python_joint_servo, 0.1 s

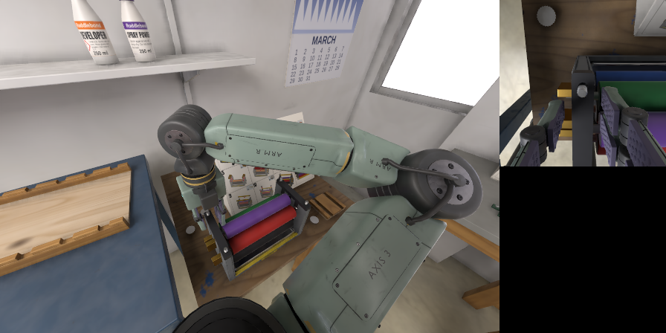R joints 75 109 -58 136 -54 96 53, 497 8 983, 0 0 -100, 27 -96 0, 34. Torso joints 615. Base. Head -15 39. Camera 238 -23 1355, 74 -21 -64, -27 -96 0
arm.servo_j([1.306, 1.909, -1.018, 2.376, -0.938, 1.675, 0.927])
arm.gripper.move(0.034)
torso.move(0.615)
base.move(0.000, 0.000, 0.000)
head.move(-0.270, 0.689)

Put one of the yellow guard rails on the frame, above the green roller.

arm.servo_j([1.306, 1.911, -1.013, 2.373, -0.934, 1.678, 0.927])
